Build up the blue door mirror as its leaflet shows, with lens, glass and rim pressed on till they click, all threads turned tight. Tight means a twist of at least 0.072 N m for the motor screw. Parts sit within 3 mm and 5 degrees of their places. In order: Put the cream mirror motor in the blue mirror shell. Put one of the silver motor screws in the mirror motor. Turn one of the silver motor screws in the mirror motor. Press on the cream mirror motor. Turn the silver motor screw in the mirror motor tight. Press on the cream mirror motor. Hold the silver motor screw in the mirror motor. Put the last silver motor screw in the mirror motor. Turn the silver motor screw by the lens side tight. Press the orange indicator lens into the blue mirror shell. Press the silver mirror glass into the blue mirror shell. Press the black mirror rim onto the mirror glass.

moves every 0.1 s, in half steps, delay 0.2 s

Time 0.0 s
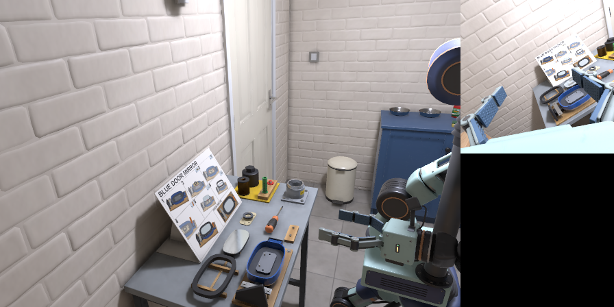C524 R552618407418506557557525579138e668573419

hold
Re492492502
Re479480508
Re470474512
R500494496501500502460
R502464480500498507460
R506434459497494514460
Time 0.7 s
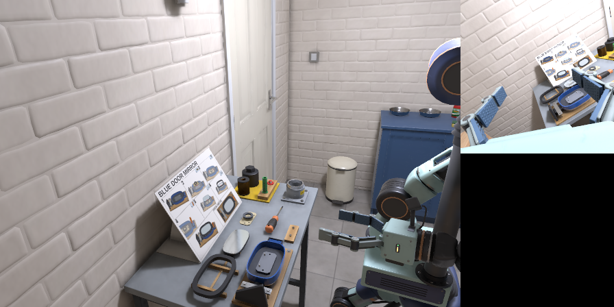C524 R552618406418506557557525579138e664569421

R508408448496492521460
R512392439497490525460e513506506
R517386436497490525469
R521384438495490526500
R526380442493490527500
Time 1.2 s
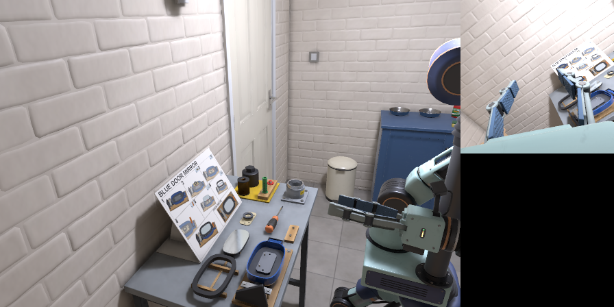C524 R554598395415496552548534581091e666569423

R531378444493488527500e513508502
R536380448493488527500e511506503
R541380452492488529500e512508500
R546380456490486530500e513508502
R552380462489486528500e511508503
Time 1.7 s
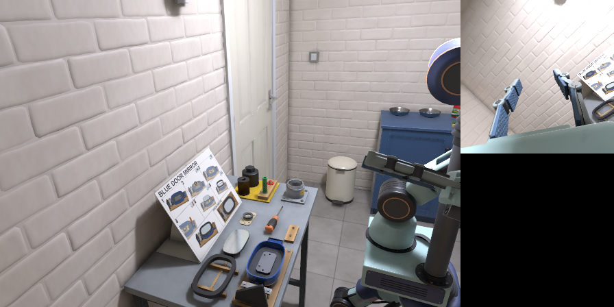C524 R562566380413479545530550581074e669571423

R558382469487486529500e511506503
R563380476487486529500
R566382486484486528500
R570386495482484528500
R573388505481484526500
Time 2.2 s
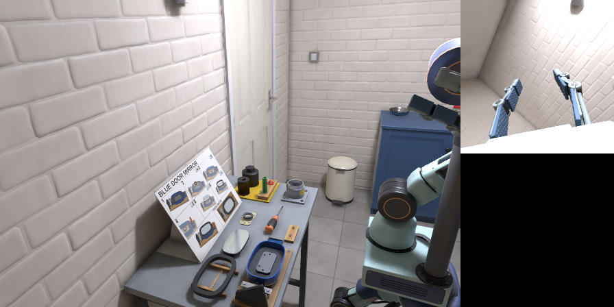C524 R579530371416461538504565576074e671572424

R576392517478484525500
R575398534476484522500
R573404547475486520500
R572412564472486519500
R566420577468486517500
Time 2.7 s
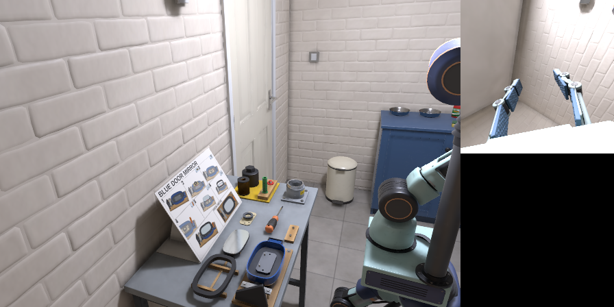C524 R597503374420452535480577561074e673572429

R556432592468490513500
R547442605469492510500
R534456613468494505500
R521468623466496502500
R507482627467500499500
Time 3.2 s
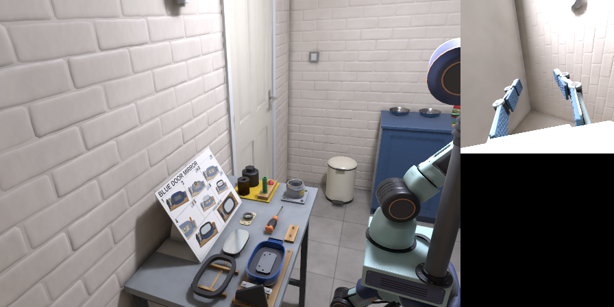C524 R615481401421454540463588530074e675569440

R497494630466502495500
R487506629469506491500
R477516628471508487500
R469526626473512486500
R464534625473514483500
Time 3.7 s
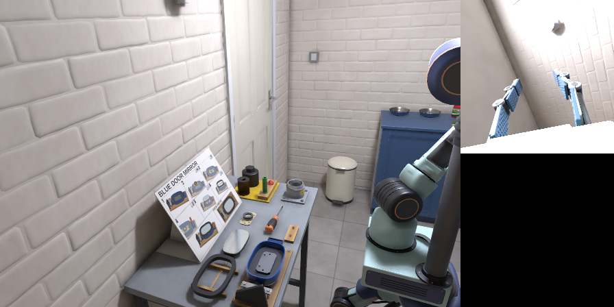C524 R615479436420472553468595502074e674566455

R462542622477516481500
R460550618478518479500
R460556616478522479500
R460560611480522475500
R461566606482524474500e499500503
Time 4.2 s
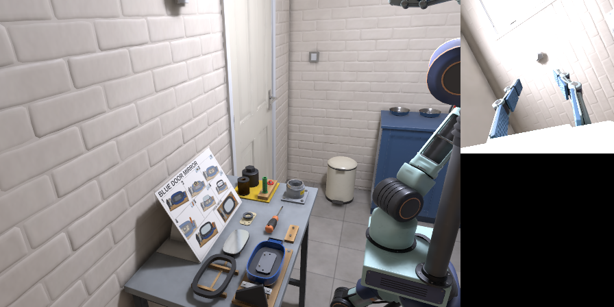C524 R605490470425498567483597483074e672565468

R465572603482526474500e500500496
R467576600483528473500e493496497
R469578599484528470500e493492481
R473582594485528467500e487488475
R476586587486530466500e479486485
